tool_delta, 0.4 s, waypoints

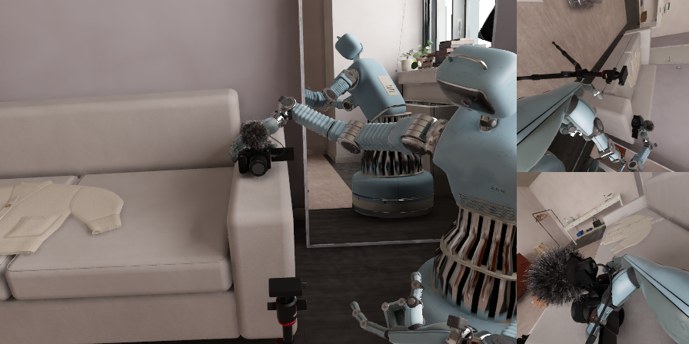R -57 624 1498, 13 42 -90, -98 20 -5, 108, tips 16 14 121, 25 164 122, 7 164 122, -11 165 117, -28 163 96. L 223 627 727, 1 -37 93, 71 -65 -26, 76, tips 17 -24 126, 26 -170 121, 6 -63 69, -9 -58 62, -21 -58 57. Camera 1296, -3 43 90, 100 6 0

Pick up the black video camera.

R497501504498500501500t500499500i500500500m500500500r500499500l500500500 L499499499501500500499t500501500i500500500m500501501r500500500l501501500
